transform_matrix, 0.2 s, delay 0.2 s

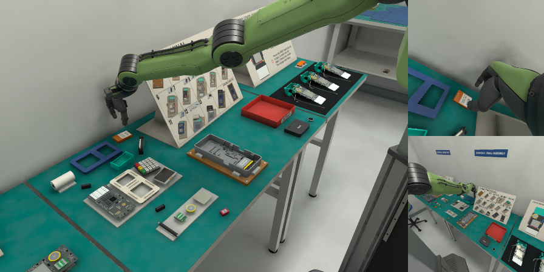R 522 -643 900, -4 -1 -100, 35 -93 0, 27, tips 15 18 124, 15 76 126, 6 43 74, -10 41 66. Base. Camera 624 274 1443, -33 -75 -57, -92 40 0
matrix: 0.934 0.355 -0.037 0.522 0.355 -0.935 -0.014 -0.643 -0.039 0.000 -0.999 0.900; gripper: 0.027; thumb: 0.015 0.018 0.124; index: 0.015 0.076 0.126; middle: 0.006 0.043 0.074; ring: -0.010 0.041 0.066
base: 0.000 0.000 0.000

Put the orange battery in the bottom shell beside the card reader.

matrix: 0.934 0.355 -0.037 0.521 0.355 -0.935 -0.014 -0.643 -0.039 0.000 -0.999 0.891; middle: 0.007 0.043 0.074
